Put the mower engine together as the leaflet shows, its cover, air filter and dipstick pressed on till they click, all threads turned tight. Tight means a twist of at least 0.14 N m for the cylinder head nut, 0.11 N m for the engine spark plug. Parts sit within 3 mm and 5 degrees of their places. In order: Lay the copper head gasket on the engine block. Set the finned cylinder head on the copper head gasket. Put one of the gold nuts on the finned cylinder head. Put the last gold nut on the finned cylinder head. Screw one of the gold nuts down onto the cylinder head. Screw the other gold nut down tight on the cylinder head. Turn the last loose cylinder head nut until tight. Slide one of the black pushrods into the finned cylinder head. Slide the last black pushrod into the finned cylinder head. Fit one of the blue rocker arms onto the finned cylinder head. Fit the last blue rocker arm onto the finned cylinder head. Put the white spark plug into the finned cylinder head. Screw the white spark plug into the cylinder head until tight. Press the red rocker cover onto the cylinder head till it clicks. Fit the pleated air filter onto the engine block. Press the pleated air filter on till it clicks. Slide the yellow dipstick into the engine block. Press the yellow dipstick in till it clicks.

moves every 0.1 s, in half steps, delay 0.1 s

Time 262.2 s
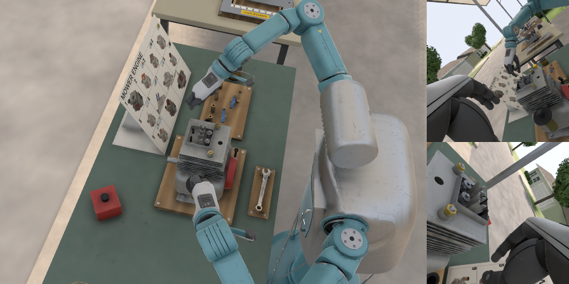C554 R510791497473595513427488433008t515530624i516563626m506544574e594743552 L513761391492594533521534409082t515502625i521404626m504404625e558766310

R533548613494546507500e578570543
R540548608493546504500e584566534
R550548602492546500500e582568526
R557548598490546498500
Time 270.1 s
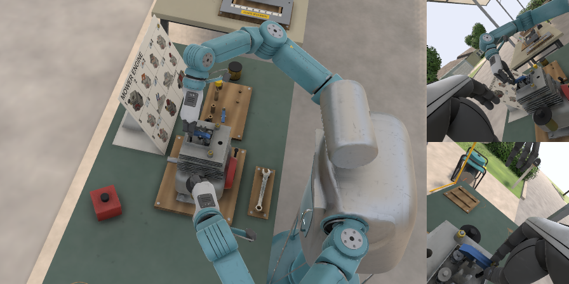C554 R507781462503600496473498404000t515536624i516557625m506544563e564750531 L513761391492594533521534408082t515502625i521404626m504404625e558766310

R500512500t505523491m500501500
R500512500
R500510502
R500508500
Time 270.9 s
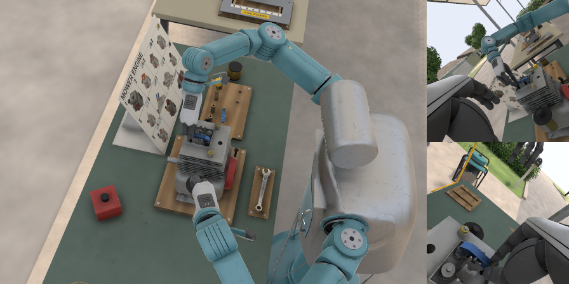C554 R507785463504600497474498404000t516536624i516557625m506545563e563752531 L514761391492594533521534408082t515502625i521404626m504404625e558766310

Rt503518493i503483493
Rt501506498i501494498
Rt500499500i500501500
Rt500499500i500501500
Rt500498500i500501500
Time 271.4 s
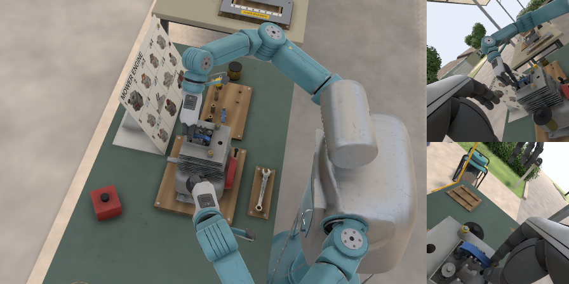C554 R507785462504600497474498404002t516534624i516558626m506545563e563752531 L514761391492594533521534408082t515502625i521404626m504404625e558766310

Rt501498500i500502500
Rt500495500i499505499m500499502
Rm500501504
Rt499498500m500500505
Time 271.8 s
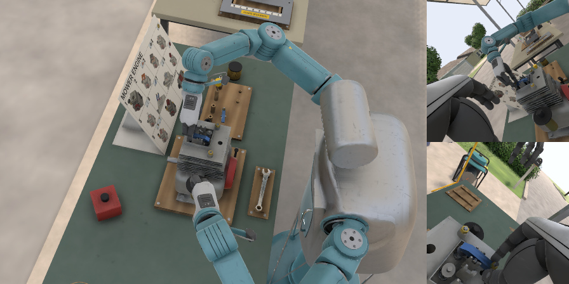C554 R507785462504600497474498404007t516531624i515562625m506545564e563752531 L514761391492594533521534408082t515502625i521404626m504404625e558766310

Rm500499503
R500498500m500497505
R500484500
R500468500m500500505
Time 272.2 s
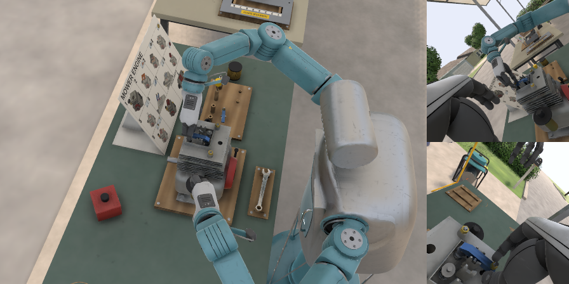C554 R507784463504600497474498404009t515530624i515564625m506543570e563752531 L513761391492594533521534408082t515502625i521404626m504404625e558766310

R500460498
R500462498e502476490
R500476500
Rm500500501
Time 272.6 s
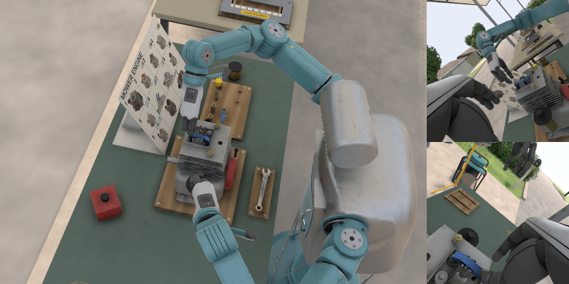C554 R507776462504600497474498404009t515530624i515564625m507543573e563748529 L513760391492594533521534408082t515502625i521404626m504404625e558766310

hold
hold
R499500520498510508500
R498504543497520514500
R498520567495530519500
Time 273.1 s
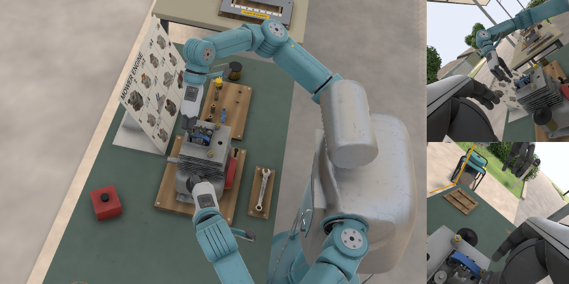C554 R507776464502600496471497404009t515530624i515564625m507543574e565747531 L513761391492594533521534409082t515502625i521404626m504404625e558766310

R501538584494538523500
R504554596494546527500e592530590
R508564598494550525500e599530579
R514570596495548519500
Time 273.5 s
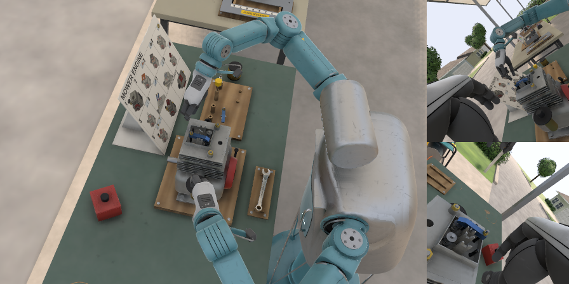C554 R506784481483598495447486416009t515530624i515564625m507543574e580752548 L513761391492594533521534409082t515502625i521404626m504404625e558766310

R522576589494548515500
R530582583496548507500
R537582579496546501500
R544582574496546493500
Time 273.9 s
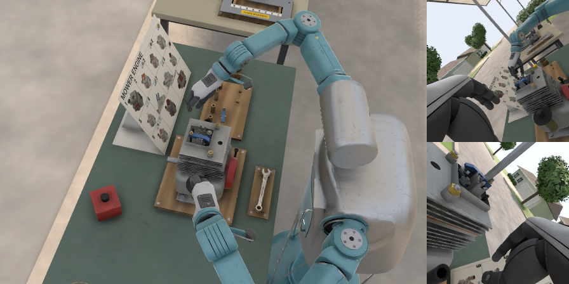C554 R510800501471596499423476441009t515530624i515564625m507543574e600761560 L514761391492594533521534409082t515502625i521404626m504404625e558767310

R553582570495548486500
R559580565493548484500
R562578560492546480500
R561572554493540478500
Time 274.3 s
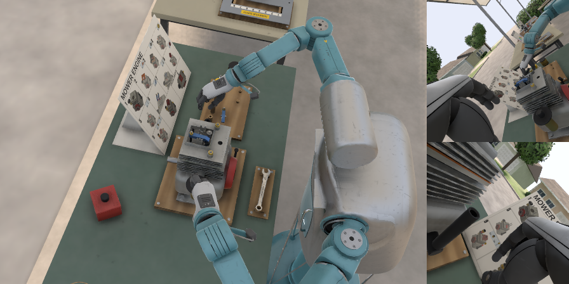C554 R522818517479598504406481473009t515530624i515564625m507543574e614769564 L514761391492594533521534409082t515502625i521404626m504404625e558767310

R559564547492536480500
R550554539494530482500
R538546530495524485500
R523540518496514489500
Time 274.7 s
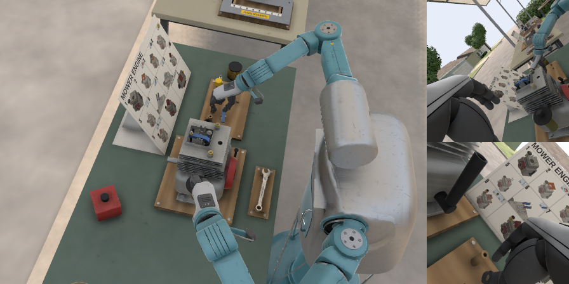C554 R535832527495600502400495500009t515530624i515564625m507543574e623773564 L514761391492594533521534408082t515502625i521404626m504404625e558767310

R511532507497506495500
R503518503
hold
hold
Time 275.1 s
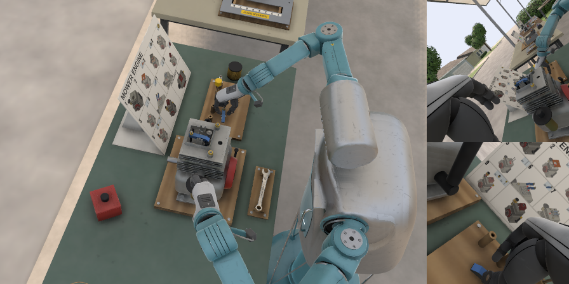C554 R538839529500600500400500507009t515530624i515564625m507543574e625774564 L513761391492594533521534408082t515502625i521404626m504404625e558767310

hold
R500516498
R501532496
R500534498502502499500
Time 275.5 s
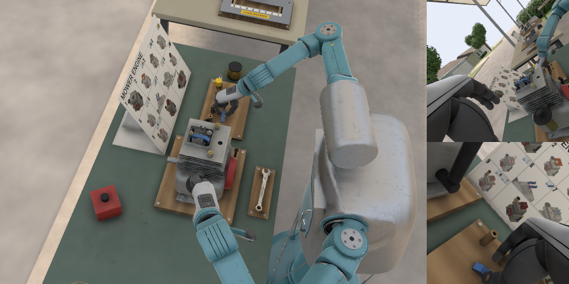C554 R539841529500600500400500507009t515530624i515564625m507543574e624774564 L514761391492594533521534408082t515502625i521404626m504404625e558767310

R502528499
R500516498500500500500
hold
R500502500t500502500
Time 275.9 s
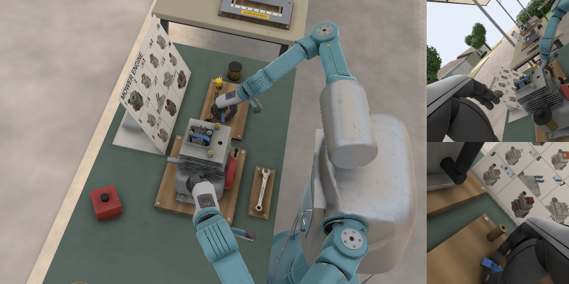C554 R539846529500600501400500508009t515529624i515564625m507543574e622775564 L514760391492594533521534408082t515502625i521404626m504404625e558767310

Rt501508498i501493498m500500498
Rt501515496i502487496m500500497
Rt502516495i503486496m500500497
Rt501510497i502491497m500500497
Rt501510497i501491497m500500497
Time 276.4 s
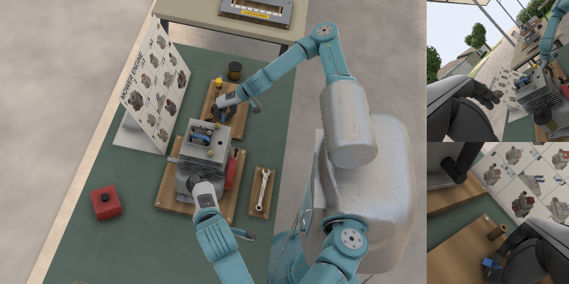C554 R539846529500600500400500508000t516536623i516558623m507543571e622775564 L513761391492594533521534408082t515502625i521404626m504404625e558767310

R500498500i501490497m500500497
R500488500m500500497
R500480500t501511497m500500497
R500484500
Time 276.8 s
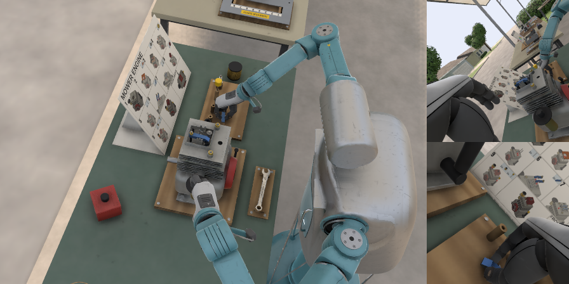C554 R539845529500600501400500508000t516536623i516558624m507544568e622775564 L513761391492594533521534408082t515502625i521404626m504404625e558767310

Rt501512496i501489496m500500497
R500498500
hold
R502500499i502488496m500501498
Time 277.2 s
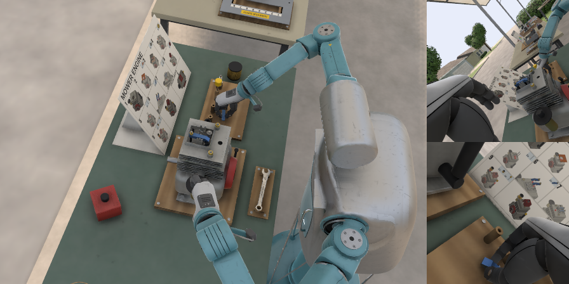C554 R539843529500600500400500508000t515537623i516558624m507544564e623774564 L513761391492594533521534408082t515502625i521404626m504404625e558767310

R513502497504502499500
R526504494507506497500
R524512493
R515518497502502499500
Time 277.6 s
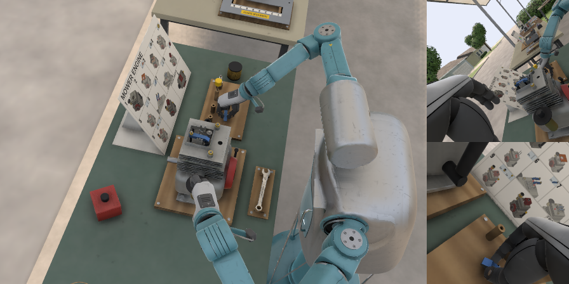C554 R542843528501600503400501510000t515537623i516558624m507545563e624775564 L513761391492594533521534408082t515502625i521404626m504404625e558767310

R506514499
hold
hold
Rt501509497i501491497
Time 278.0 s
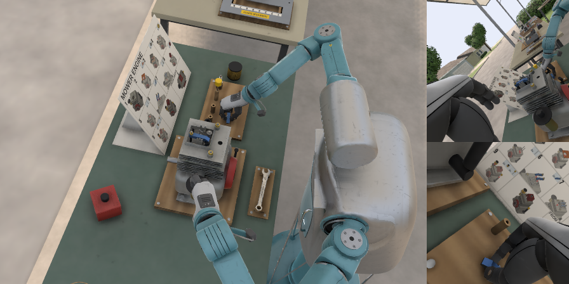C554 R544846528502600504401501511000t515537623i516558624m507545563e624775564 L514761391492594533521534408082t515502625i521404626m504404625e558767310

Rt500503499i500497499
Rt500499500i500501500
Rt500499500i500501500
Rt500499500i500502500
Ri500501500
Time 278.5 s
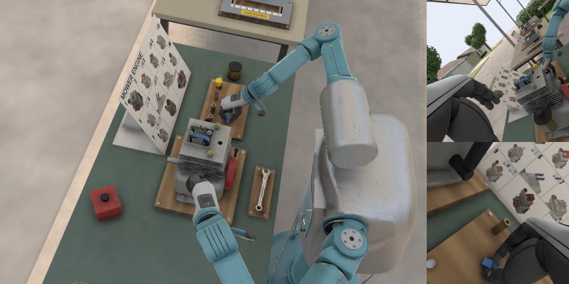C554 R544846528502600504401501511003t515534624i516560624m507545563e624775564 L514761391492594533521534408082t515502625i521404626m504404625e558767310

R500500500
R500492500i500501500
R500482500
R500474500
R500474500t500497500m500500502
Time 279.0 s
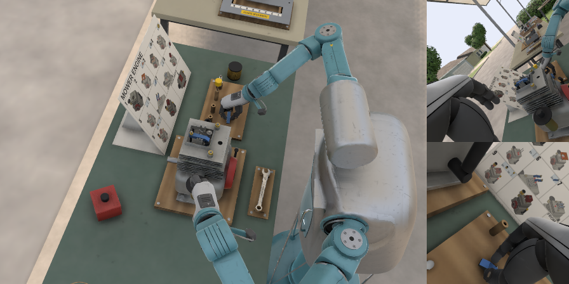C554 R544843528502600504401501511003t515534623i516561624m507545563e625775564 L514761391492594533521534408082t515502625i521404626m504404625e558767310

R500484500i499502501m500499507
Rt500497501m500499505
Rt500498501m500498505
Ri500501500m499498504
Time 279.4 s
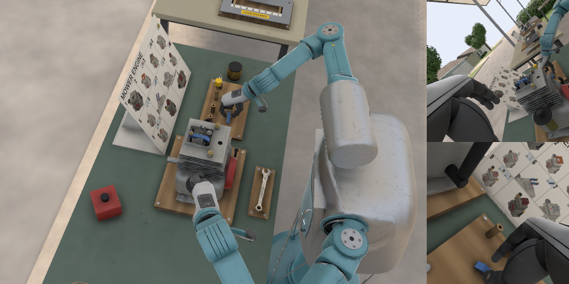C554 R544840528502600504401501511007t515531624i515563625m507543568e626774564 L514761391492594533521534408082t515502625i521404626m504404625e558767310

R500500500502500500500t500499500
R500498508512500501500m500500502
R500496516523498499500m500501502
R501496523531498497500
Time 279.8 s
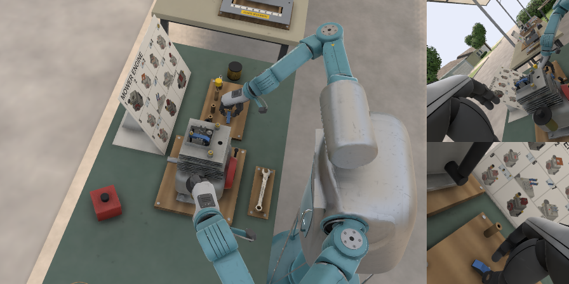C554 R544840529501599510401500510008t515530624i515564625m506542572e625774564 L514761391492594533521534408082t515502625i521404626m504404625e558767310

R500498525533498498500
R501498521527498498500m500501501e477494501
R501498515521498499500m500501501
Rm500501501
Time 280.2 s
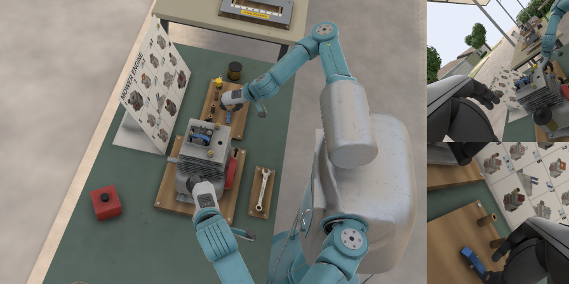C554 R544839535502595531400500509008t515530624i515564625m506543573e621774564 L513760391492594533521534408082t515502625i521404626m504404625e558766310

hold
R500500502
hold
R500502500
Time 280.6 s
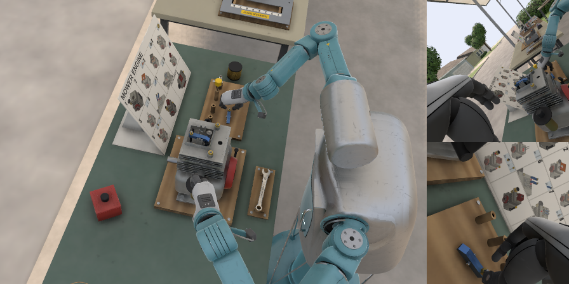C554 R544839536502594534400500509009t515530624i515564625m506543574e620774564 L514761391492594533521534408082t515502625i521404626m504404625e558766310

R502516499500502498500
R502528499
R502530500
R502526500
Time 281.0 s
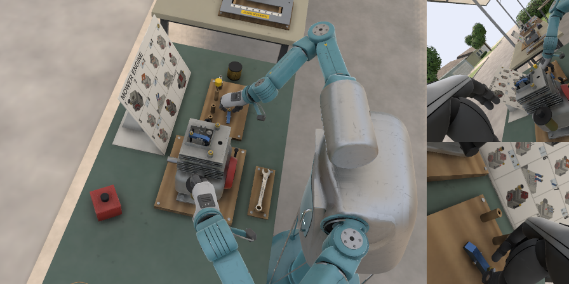C554 R544843535504594534400500509009t515530624i515564625m506543574e619774564 L513761391492594533521534408082t515502625i521404626m504404625e558766310

R502516499500502500500
hold
R500502500500500500500
hold
Rt501502500i500498500
Rt500504500i500496500
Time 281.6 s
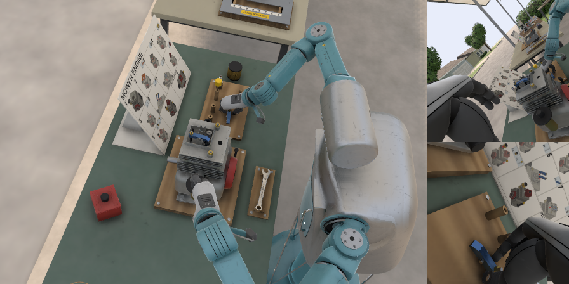C554 R544846535504594534400500510009t515530624i515564625m506543574e617775564 L514761391492594533521534408082t515502625i521404626m504404625e558766310

hold
Rt500504500i500495500
Rt500504500i500495500
Rt500504500i501494500
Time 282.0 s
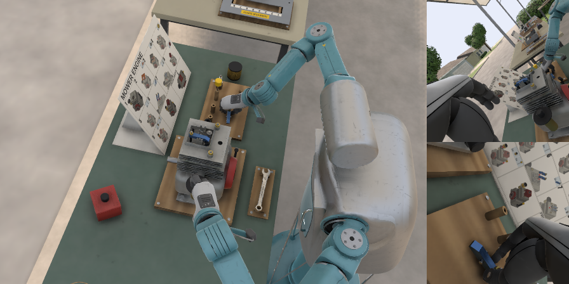C554 R544846535503594534400500510003t515534624i515561626m506543574e617775564 L514761391492594533521534408082t515502625i521404626m504404625e558766310

Rt500504500i501493500
Rt501502499i501494498
Rt501508497i502489496m500500498
Rt502514494i503484493m500500497
